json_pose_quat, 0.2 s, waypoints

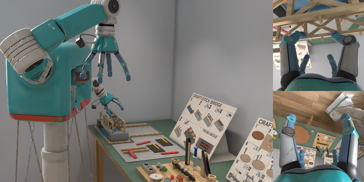R 309 -371 480, 0 0 -100, 0 100 0, 126, tips 0 -73 123, 72 0 123, 0 72 123, -72 0 123. L 174 545 146, 59 27 -76, -76 51 -41, 82, tips 0 48 124, 47 0 123, 0 -47 124, -46 0 124. Base. Camera 541 -1416 633, -12 98 -18, 99 13 2
{"right": {"position": [0.309, -0.371, 0.480], "rotation": [0.000, 0.000, -1.000, 0.000], "gripper": 0.126, "thumb": [0.000, -0.073, 0.123], "index": [0.072, 0.000, 0.123], "middle": [0.000, 0.072, 0.123], "ring": [-0.072, 0.000, 0.123]}, "left": {"position": [0.174, 0.545, 0.146], "rotation": [0.343, -0.493, 0.798, -0.042], "gripper": 0.082, "thumb": [0.000, 0.048, 0.124], "index": [0.047, 0.000, 0.123], "middle": [0.000, -0.047, 0.124], "ring": [-0.046, 0.000, 0.124]}, "base": [0.000, 0.000, 0.000]}

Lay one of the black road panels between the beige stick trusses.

{"left": {"position": [0.200, 0.524, 0.152], "rotation": [0.317, -0.359, 0.878, 0.009], "gripper": 0.097, "thumb": [0.000, 0.055, 0.123], "index": [0.055, 0.000, 0.123], "middle": [0.000, -0.055, 0.123], "ring": [-0.055, 0.000, 0.123]}}
